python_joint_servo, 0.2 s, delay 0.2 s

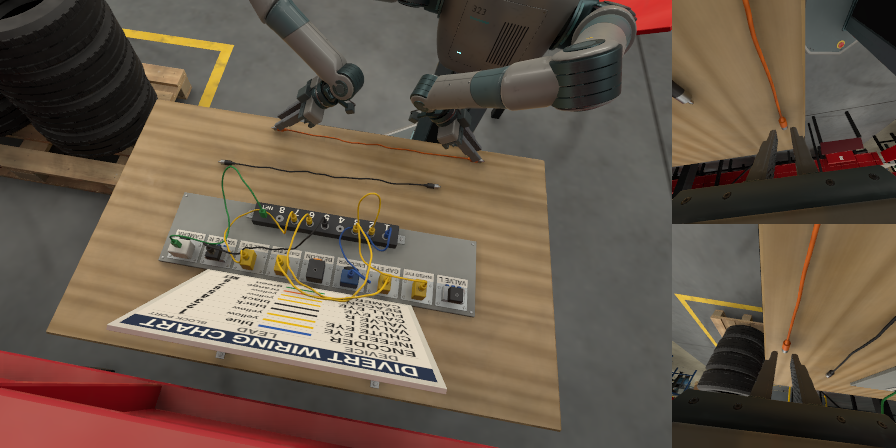R joints 116 56 -135 136 -116 105 -25, 460 -478 903, 16 -69 -71, 98 22 0, 24. L joints 115 -10 -122 117 -57 87 26, 347 75 902, -11 70 -71, -99 -15 0, 24. Torso joints 632. Base. Camera 1068 -90 1773, -38 -13 -92, -37 93 2
right.servo_j([2.020, 0.985, -2.348, 2.378, -2.026, 1.836, -0.431])
right.gripper.move(0.024)
left.servo_j([2.014, -0.175, -2.127, 2.051, -0.987, 1.517, 0.446])
left.gripper.move(0.024)
torso.move(0.632)
base.move(0.000, 0.000, 0.000)

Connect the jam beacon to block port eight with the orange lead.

right.servo_j([1.971, 0.973, -2.364, 2.366, -2.078, 1.817, -0.414])
left.servo_j([1.974, -0.176, -2.150, 2.047, -1.018, 1.504, 0.468])
